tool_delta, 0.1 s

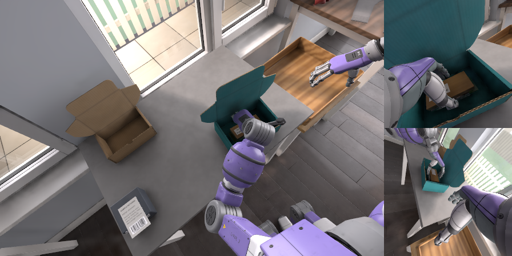R 421 631 459, -1 100 0, -99 -1 14, 96, tips 15 -12 123, 21 105 124, 4 106 125, -13 106 121. L 127 743 366, 19 98 9, 46 0 -89, 68, tips 15 -5 125, 21 -88 125, 4 -88 125, -13 -88 121. Base. Camera 795, -13 89 44, 99 14 0

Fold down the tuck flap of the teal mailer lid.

R507535467483497504479t500517502i500484502m500489500r500488500 L503505457501501500492t500496500i499502500m500501500r500501500
